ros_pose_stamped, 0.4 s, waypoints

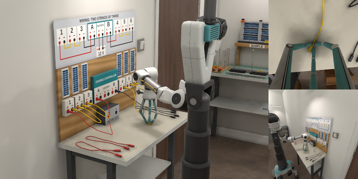R 419 -291 812, 0 0 -100, -60 -80 0, 13, tips 0 -13 199, 11 6 199, -10 8 199. Base. Camera -625 1631 1631, 49 -83 -27, -86 -51 0
pose: {position: {x: 0.4194, y: -0.2906, z: 0.8116}, orientation: {x: -0.949, y: 0.315, z: -0.002, w: 0.000}}
gripper: {position: 0.0129}
thumb: {thumb_x: 0.0000, thumb_y: -0.0130, thumb_z: 0.1994}
index: {index_x: 0.0109, index_y: 0.0061, index_z: 0.1992}
middle: {middle_x: -0.0105, middle_y: 0.0076, middle_z: 0.1992}
base: {forward: 0.0000, left: 0.0000, turn_left: 0.000}

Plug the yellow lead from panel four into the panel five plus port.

pose: {position: {x: 0.4191, y: -0.2897, z: 0.8113}, orientation: {x: -0.949, y: 0.315, z: -0.002, w: 0.001}}
gripper: {position: 0.0064}
thumb: {thumb_x: 0.0000, thumb_y: -0.0130, thumb_z: 0.1992}
index: {index_x: 0.0054, index_y: 0.0033, index_z: 0.1992}
middle: {middle_x: -0.0075, middle_y: 0.0047, middle_z: 0.1992}
base: {forward: -0.0001, left: 0.0001, turn_left: 0.000}
